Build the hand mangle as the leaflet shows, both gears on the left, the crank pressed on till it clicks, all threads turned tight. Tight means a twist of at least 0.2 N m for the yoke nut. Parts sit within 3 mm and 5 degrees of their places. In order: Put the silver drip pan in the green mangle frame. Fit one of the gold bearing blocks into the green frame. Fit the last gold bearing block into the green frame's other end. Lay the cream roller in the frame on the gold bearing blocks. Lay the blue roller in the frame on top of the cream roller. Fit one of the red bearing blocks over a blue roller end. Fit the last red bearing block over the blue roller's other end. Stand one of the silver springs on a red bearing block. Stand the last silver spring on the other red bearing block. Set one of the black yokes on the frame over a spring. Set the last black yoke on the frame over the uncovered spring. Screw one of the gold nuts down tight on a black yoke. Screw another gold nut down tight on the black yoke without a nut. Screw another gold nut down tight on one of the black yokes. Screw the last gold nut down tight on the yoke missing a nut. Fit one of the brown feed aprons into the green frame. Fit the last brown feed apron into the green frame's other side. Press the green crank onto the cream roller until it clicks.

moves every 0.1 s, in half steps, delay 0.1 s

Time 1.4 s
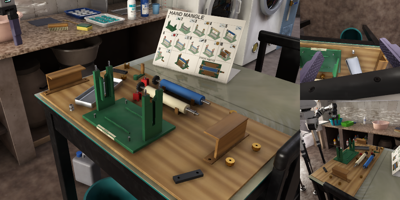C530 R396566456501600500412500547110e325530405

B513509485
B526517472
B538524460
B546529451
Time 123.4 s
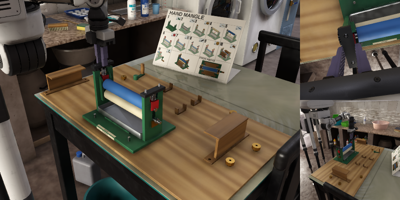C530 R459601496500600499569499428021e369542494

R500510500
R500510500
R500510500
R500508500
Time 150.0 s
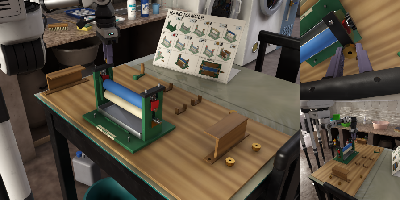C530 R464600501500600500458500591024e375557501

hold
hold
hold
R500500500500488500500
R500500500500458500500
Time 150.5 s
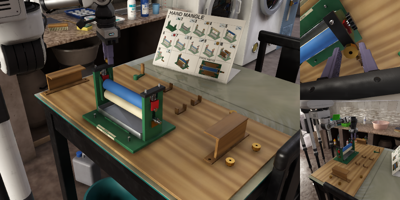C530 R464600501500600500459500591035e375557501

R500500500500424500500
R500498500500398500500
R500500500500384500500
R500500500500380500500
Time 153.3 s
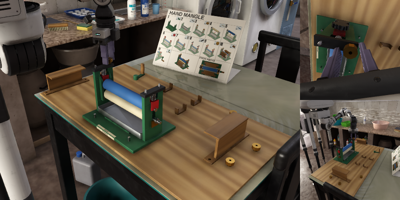C530 R464600501501600500535500594035e375530494

R500500500500500500500
R500500500
hold
hold
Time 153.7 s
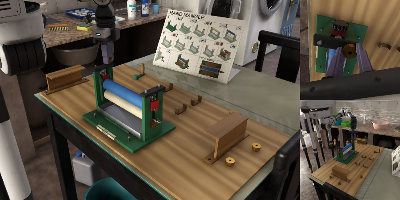C530 R464600501501600500535500594024e375529493

R500500497499512502500
R500500497499542502500
R500500497500576500500
R500500497500602500500e495542514
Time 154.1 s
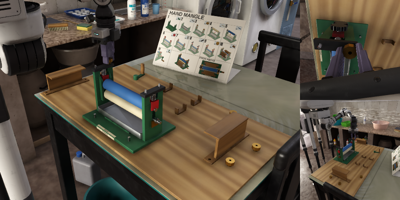C530 R464600501500600500552500585024e375531494

R500500497500618500500
R500500497500622500500
R501500498500624500500
R501500498500624500500
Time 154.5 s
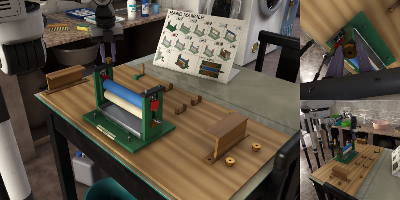C530 R464600501500600500598500518024e374539497

R501500498500624500500e503542512
R501500498500624500500
R501500498500624500500
R501500498502624501500
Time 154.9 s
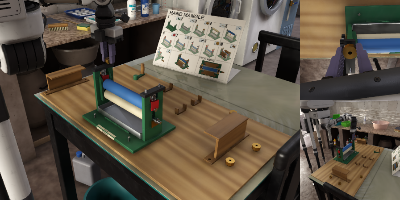C530 R464600501500600500576500435024e374547499

R501500498502624501500
R501500498500624500500e507536508
R501500498500624500500
R501500498500624500500e503510502
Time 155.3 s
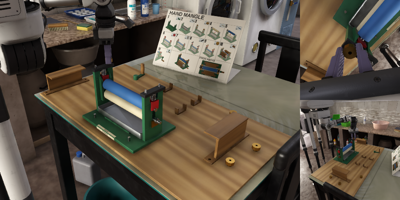C530 R464601501500600500497500400024e374553500

R501500498500624500500e498492499
R501500498500624500500
R501500498500624500500
R501500498500624500500e498492499
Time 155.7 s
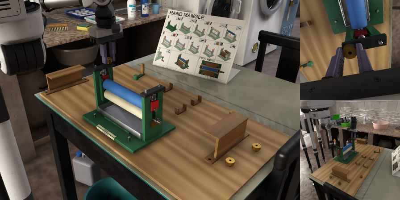C530 R464601501500600500420500440024e375555500

R501500498500624500500e497484498
R501500498500624500500
R501500498501624498500
R501500498501624498500e501496498
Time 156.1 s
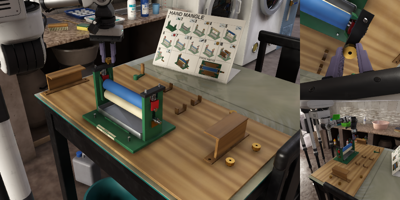C530 R464601501500600500403500525024e375555500

R501500498500618500500e497484498
R501500498500602500500
R501500498500576500500
R501500498500540500500
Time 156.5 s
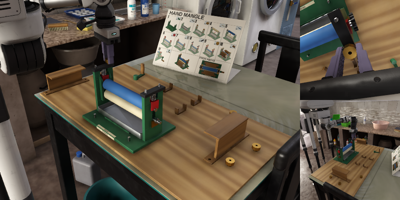C530 R464601501500600500449501586024e374555500

hold
hold
R501500498500500500511
hold
hold
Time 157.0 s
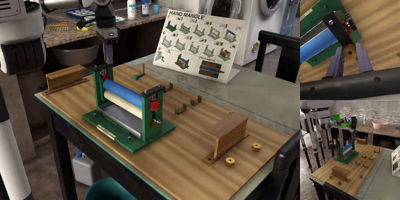C530 R464601501500600500458501591024e375556501

hold
R500498500500498500500
R500498500500474500500
R500500500500444500500
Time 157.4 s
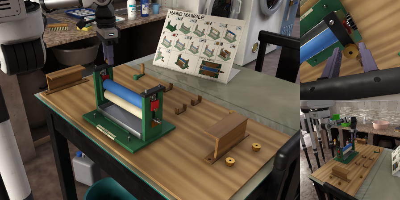C530 R464601501500600499458501591035e375556501

R500500500500416500500
R500500500500398500500
R500500500500390500500
R500500500500386500500
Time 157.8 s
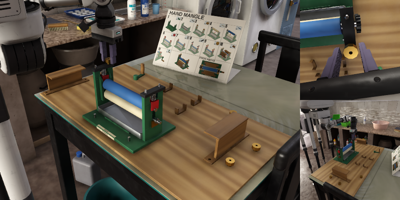C530 R464601501500600500416500555035e374552500

R500500500500386500500
R499500502500386500500
R499500502500386500500
R500500500500386500500
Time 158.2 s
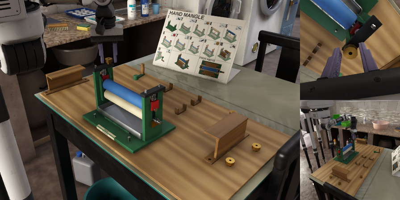C530 R464601501500600500403500475035e374546499

R500500500500386500500
R500500500501386498500
R498500499501386498500
R498500499498386499500
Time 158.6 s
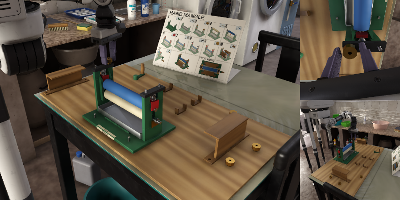C530 R464601501500600500453500412035e374539497

R500500500498386499500
R500500500500388500500e501494498
R500500500500388500500
R500500500500386500500e498512503
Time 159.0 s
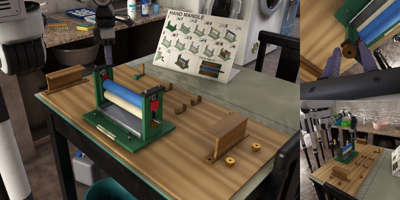C530 R464601501500600500533500406035e374533495

R500500500500386500500e499508502
R500500500500386500500
R500500500500386500500e500498500
R500500500500388500500e499504502
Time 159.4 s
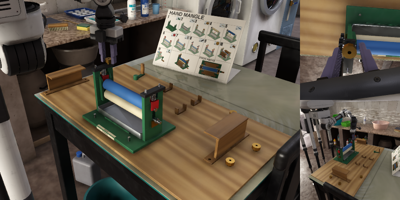C530 R464601501500600500592500461035e374533495

R502500501500400500500e500504503
R499500502500416500500e500512503
R500500500500446500500
R500500500500478500465
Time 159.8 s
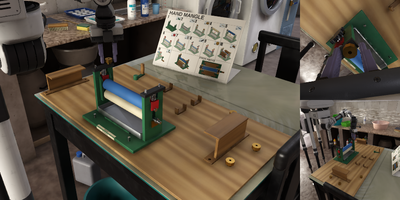C530 R464601501500600500595500533035e374534495

hold
hold
hold
hold
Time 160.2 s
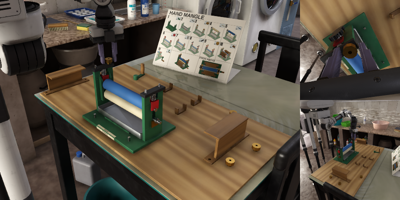C530 R464600501500600500591500542028e374534495

hold
R498500499500502500500
R498500499500524500500
R498500499500554500500
R500500500500582500500e497534510
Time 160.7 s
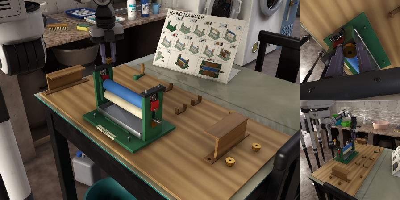C530 R464601501501600500593500536024e374535495

R500500500500602500500
R500500500500610500500
R500500500500612500500
R501500498500612500500
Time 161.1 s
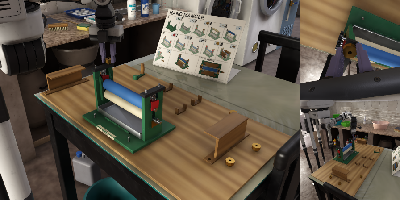C530 R464601501500600500595500468024e374542497

R501500498502612501500
R501500498500612500500
R501500498500612500500
R501500498500612500500e504534508
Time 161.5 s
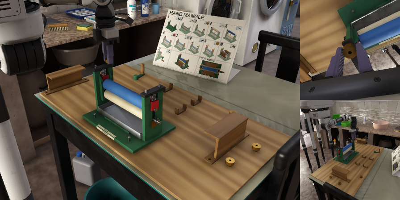C530 R464601501500600500542500409024e374548499

R503500500500612500500
R503500500500612500500
R504500498500610500500
R502500497501598498500
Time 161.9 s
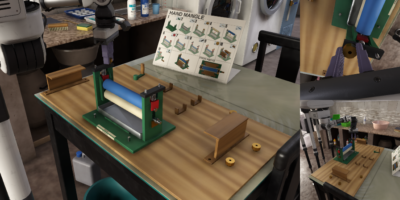C530 R464601501500600500463500407024e375555500

R502500497501580498500e500490497
R502500497500560500500e500478497
R502500497500546500500
R502500497500540500500
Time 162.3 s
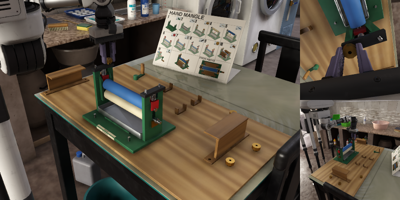C530 R464601501500600500417500444024e375554500

R502500497500540500500
R502500497500538500500
R502500497500538500500
R502500497500538500500
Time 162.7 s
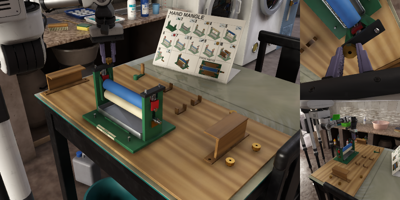C530 R464601501500600500405500470024e375556501

R502500497500540500500
R502500497500540500500
R502500497500540500500
R502500497500532500500e502500501
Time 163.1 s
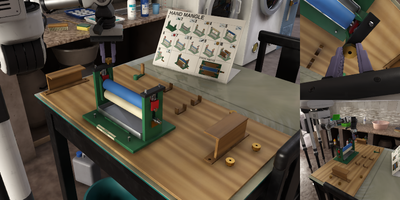C530 R464601501500600500400500497024e375557501

R502500497498522499500e497488498
R500500500500490500500e500500500
hold
hold
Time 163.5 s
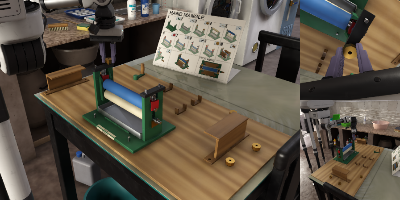C530 R464601501500600500400500508024e375557501

hold
R500500500500498500500
R500500500500498500512
hold
hold
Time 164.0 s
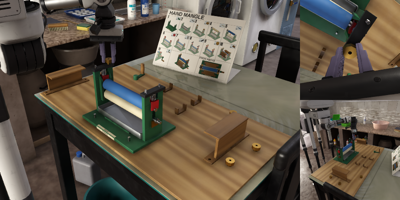C530 R464601501500600500400500505025e375557501

hold
hold
hold
R500482500e498470496
R502466497500500500508e498446493
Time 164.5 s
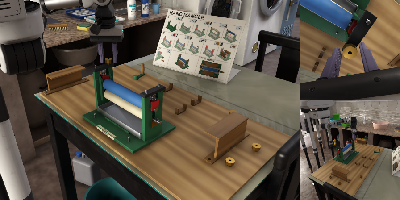C530 R464601501500600500400500504036e375557501

R515460486e510446500
R530466470
R554476443
R573488422500498500500
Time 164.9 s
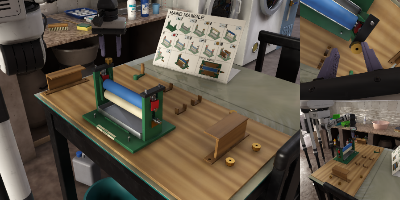C530 R468593497500600500400500504044e378547501

R581496413500492500500
R582498412500484500500
R582500412498474499500
R581504413498468499500
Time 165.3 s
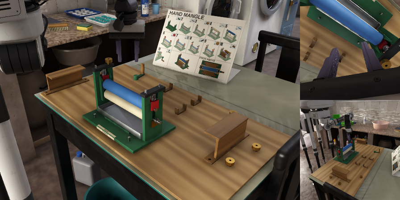C530 R486592478499600501400499496044e398540508

R583508414498464499500
R584510416498464499500
R584512416500464497500e628496492
R586516417500464497500e629512486
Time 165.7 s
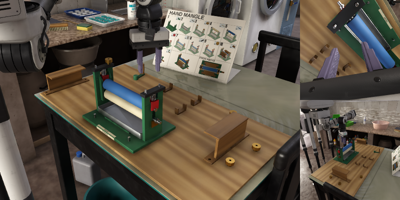C530 R504593460499600500404499471044e424533508

R588524418498466499500e628508475
R587528420498470499500e622502463
R587534422501482498500
R586540427500492497500
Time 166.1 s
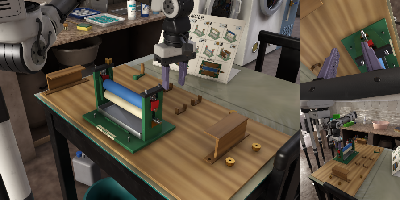C530 R522598442499600500413499450044e451534503

R587548432
R586554437
R584564440
R582572446
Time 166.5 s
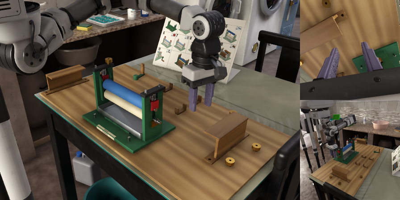C530 R540609428499600500415499448044e474538493

R579582457
R572588466
R561588478
R548582488
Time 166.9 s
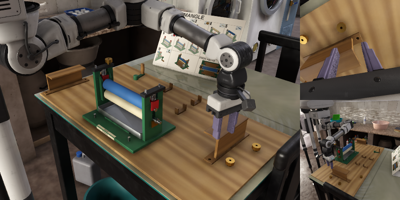C530 R555626419499600500415499448044e489549481

R534564498
R519544504
R509522504
R503508502501500498500
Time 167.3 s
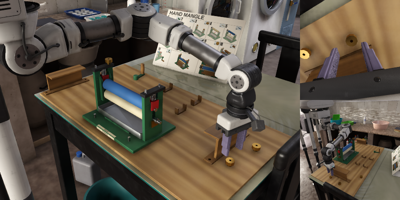C530 R561638418499600500415499448044e495557475

hold
hold
R497510498500490500500
R496522495500480500500
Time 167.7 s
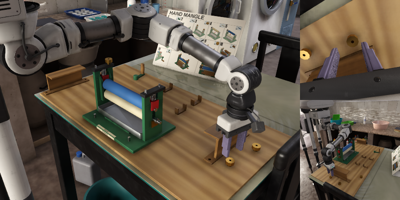C530 R562639418500600500415500447044e495558475

R496536492500474500500
R498542493498474499500
R498536496498484499500
R498522499500494500500
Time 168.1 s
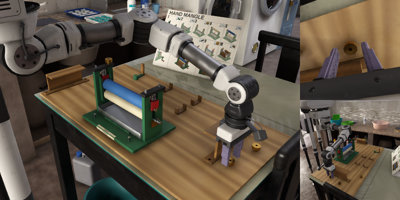C530 R561646416500600500426500433044e496561474

R500510500
hold
hold
R500500500500500500460
R500500500500500500460
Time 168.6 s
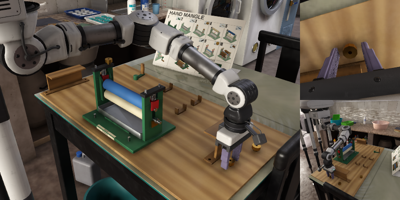C530 R561648416500600500426500432044e496563474

R500500500500500500460
hold
R500500500500500500460
R500500500500500500473
hold
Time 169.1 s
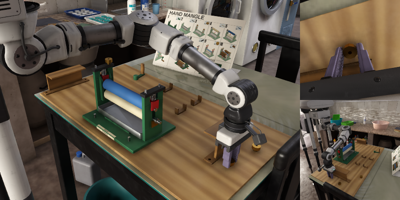C530 R561648416500600500426500432026e496563474

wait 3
R500480500500494500500
R500454500500484500500
R497420500500458500500
R492396501500430500500
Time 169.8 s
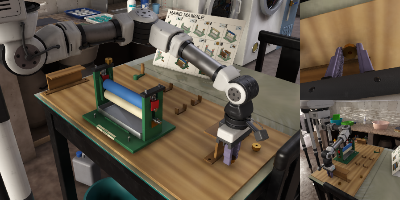C530 R561644416500600500430500429026e496560474

R482390507500410500500
R472398514499402502500
R461410523499400502500
R452422532499400502500
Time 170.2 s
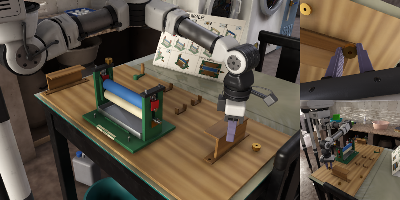C530 R557622418500600500483500402026e491547478

R446434537499400502500
R442444542499400502500e442452539
R438452544499400502500e438476547
R436456547500402503500e436496553
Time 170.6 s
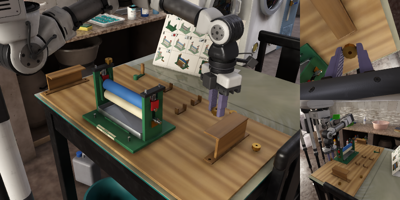C530 R546607425500600499553499415026e480535486

R433460550500402503500e430494551
R430464551499400502500e427498548
R427466555499400502500e418496547
R423466560500400503500e407478538
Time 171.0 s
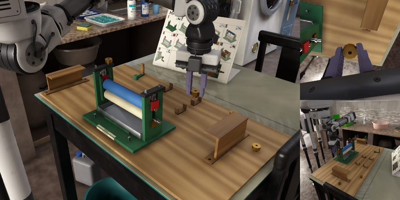C530 R532598435500600499596500471026e465533496

R417468566500402503500e396468530
R417472566500408503500e392494535
R432492555499432502500e416516530
R457514538499458502500
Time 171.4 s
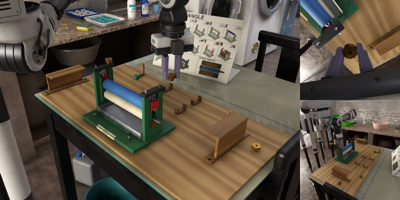C530 R515591449500600499591501541026e444529504

R481526519502480501500
R494528505
R498518499500500500500
hold
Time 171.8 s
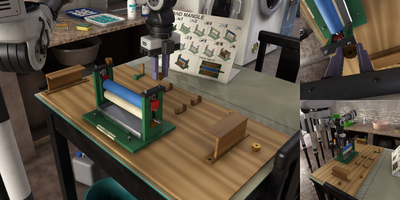C530 R510595454499600500582501558026e437532507

hold
hold
R502502501
R500504500
R498508499500502497500
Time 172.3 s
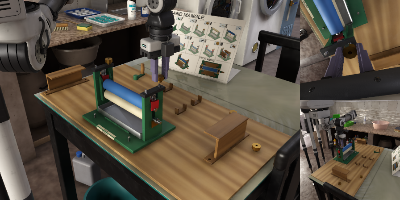C530 R510596454499600499582501558026e437532507

R498508499
R499508502
R500510500
R500510500
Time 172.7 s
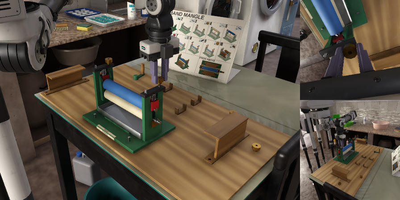C530 R509598454501600499582500557026e436533507

R500510500
R500508500
hold
hold
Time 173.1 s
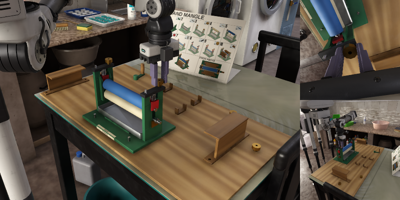C530 R509600454500600499582500557026e436534507

R500506500500532500500
R500506500500568500500
R500504500500598500500e508538509
R500504500501614498500
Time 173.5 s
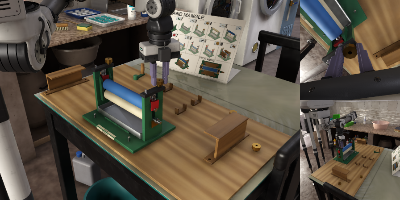C530 R509600454500600499596500528026e437536508

R500504500501622498500
R500504500501622498500
R500504500500624500500e507540508
R500504500500624500500
